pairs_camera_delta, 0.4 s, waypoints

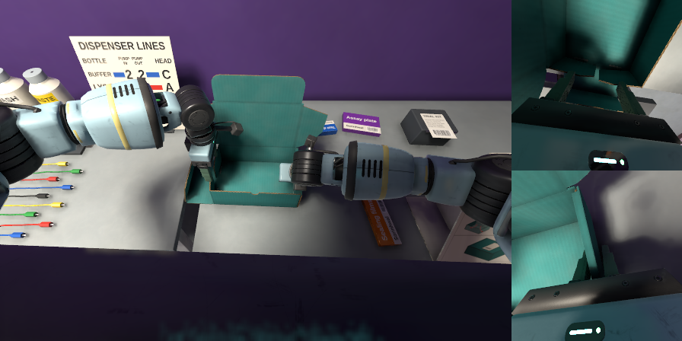R 125 20 675, 5 11 99, 100 5 -6, 20. L -128 -16 624, 0 55 84, -6 84 -55, 77. Base. Head 2 56. Camera 592, 0 -57 -82

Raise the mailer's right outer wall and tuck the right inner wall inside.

R: position x=+0 y=+6 z=+11 rotation rx=+2.6 ry=+1.7 rz=+0.0 | L: position x=-1 y=+8 z=+10 rotation rx=-0.5 ry=-0.2 rz=+0.2 grip=+1 | base forward=+0 left=+0 turn_left=+0.0
